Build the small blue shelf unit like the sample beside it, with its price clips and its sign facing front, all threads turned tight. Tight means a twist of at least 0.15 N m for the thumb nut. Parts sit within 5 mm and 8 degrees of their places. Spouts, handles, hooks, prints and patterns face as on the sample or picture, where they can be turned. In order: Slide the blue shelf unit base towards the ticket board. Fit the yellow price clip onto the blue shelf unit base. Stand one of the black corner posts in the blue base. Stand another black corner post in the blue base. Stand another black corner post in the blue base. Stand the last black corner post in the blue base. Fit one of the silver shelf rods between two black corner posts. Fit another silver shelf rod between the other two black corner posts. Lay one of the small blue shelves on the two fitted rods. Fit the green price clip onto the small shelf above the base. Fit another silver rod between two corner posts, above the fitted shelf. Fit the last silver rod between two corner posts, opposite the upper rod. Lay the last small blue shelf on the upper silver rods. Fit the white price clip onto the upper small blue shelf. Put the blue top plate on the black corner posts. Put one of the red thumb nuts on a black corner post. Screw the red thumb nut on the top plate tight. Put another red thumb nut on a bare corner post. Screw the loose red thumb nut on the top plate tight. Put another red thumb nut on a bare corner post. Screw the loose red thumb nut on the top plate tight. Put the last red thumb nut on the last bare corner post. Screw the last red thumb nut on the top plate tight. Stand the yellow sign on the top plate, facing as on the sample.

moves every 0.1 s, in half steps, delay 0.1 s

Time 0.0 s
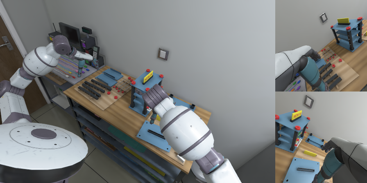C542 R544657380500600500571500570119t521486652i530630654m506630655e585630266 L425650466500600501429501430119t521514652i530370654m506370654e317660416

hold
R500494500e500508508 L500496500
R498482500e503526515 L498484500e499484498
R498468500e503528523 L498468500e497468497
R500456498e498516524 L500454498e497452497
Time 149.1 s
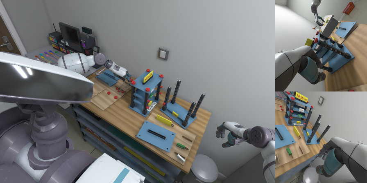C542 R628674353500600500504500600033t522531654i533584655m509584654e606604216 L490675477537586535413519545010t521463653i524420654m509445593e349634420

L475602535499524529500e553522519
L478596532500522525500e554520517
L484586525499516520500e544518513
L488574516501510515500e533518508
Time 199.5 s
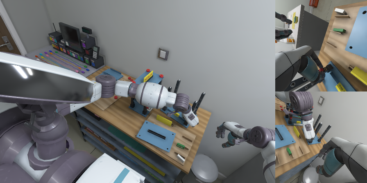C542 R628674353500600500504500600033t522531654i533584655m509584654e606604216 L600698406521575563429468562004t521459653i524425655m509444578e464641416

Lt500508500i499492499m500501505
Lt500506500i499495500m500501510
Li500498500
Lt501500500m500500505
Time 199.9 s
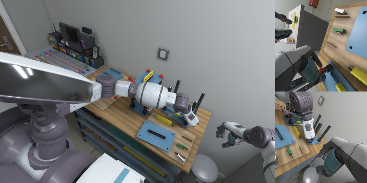C542 R628674353500600500504500600033t522531654i533584655m509584654e606604216 L600698406521575563429468562014t521466653i523418655m509446586e464641416

L499500498m500500503
L483500484m500500503
L469500468
L464500463m499500503e479502511
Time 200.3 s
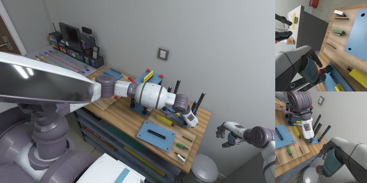C542 R628674353500600500504500600033t522531654i533584655m509584654e606604216 L598698404521575563429468562014t522466653i523418655m509446590e463641416

L467500465e483500510
L480500481
L494502492
hold
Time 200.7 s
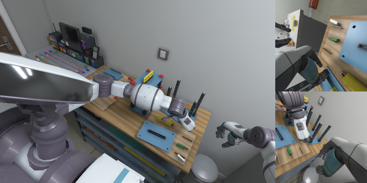C542 R627674353500600500504500600033t522531654i533584655m509584654e606604216 L592698398521575563429468562013t522466653i523418655m508446592e459642418

hold
L467496502t500502500i500499500
L431492506t500505500i499495500
L405490510t500509500i499492500
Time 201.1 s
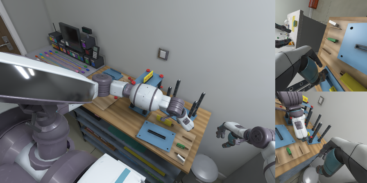C542 R628674353499600500504500600033t522531654i533584655m509584654e606604216 L588697398521575563429467562015t522467653i523417655m508446593e457642419

L392490511t500511500i498490500
L388490512t500511500i499489500e403494536
L390490511500498502500t500511500i499489500e402490532
L392488513498496501500t500512500i500488499e399492527
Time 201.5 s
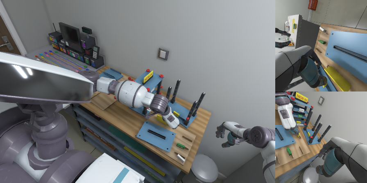C542 R627674353500600500504500600033t522531654i533584655m509584654e606604216 L566695400521575563429468562032t521479653i522405655m508446593e438642427

L390490515t500512500i500488500e396492522
L389492517498496500500t500512500i500489500e393492518
L391490519498494500500t500512500i500489500
L390490523496492499500t500512500i500489500
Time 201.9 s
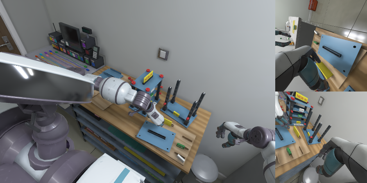C542 R628674353499600500504500600033t522531654i533584655m509584654e606604216 L543693403520575563427469561054t521493653i522391655m508446593e415641432

L391490525496492499500t500511500i500489500
L392492530494490499500
L395492535494486499500
L401494544492480498500t500501500e384478485
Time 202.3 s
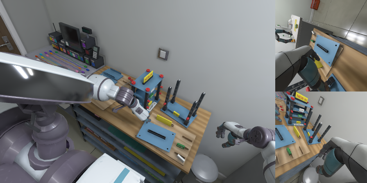C542 R628674353500600500504500600033t522531654i533584655m509584654e606604216 L519691409518577562423472557073t521505653i521378655m508446593e390639432

L405496553491476496500e386476479
L412496565487472493500e390478472
L417500571485468492500e397482467
L420498575485466492500e404478465
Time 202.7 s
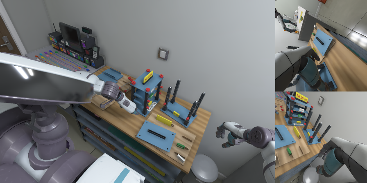C542 R628674353499600500504500600033t522531654i533584655m509584654e606605216 L499690421510581558412480543073t521506653i521378655m508446593e365635427

L420500575485466492500e410478462
L420498577486466490500e415478459
L420498577486466490500e421474461
L420500577485466492500e431472463
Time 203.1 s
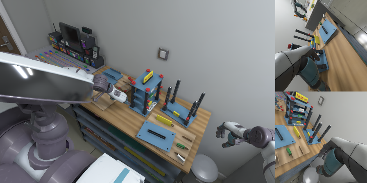C542 R628674353500600500504500600033t522531654i533584655m509584654e606604216 L481690436502587550403490522073t521506653i521378655m508446593e345630419

L424498578487466493500e439472465
L429500584488466491500
L436504587486466490500
L445506594485466492500
